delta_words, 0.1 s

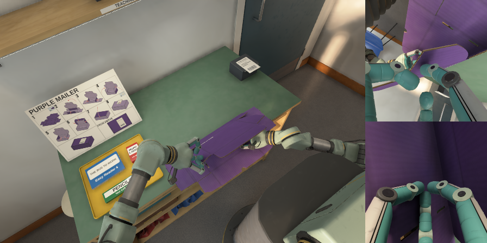R 141 831 464, -79 49 36, 13 -44 89, 6, tips 0 -12 147, 10 5 147, -9 4 146. L -24 704 314, 60 76 25, -80 60 8, 11, tips 0 -2 146, 17 -9 108, -17 -9 108. Base. Camera 1670, -11 82 57, 99 13 0

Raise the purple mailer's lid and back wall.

R down 8 tipright 1 open 15t500491504i500500500m486503504 L right 1 down 2 near 1 tipaway 0 close 1t500500500i500500500m500500501 B500500500
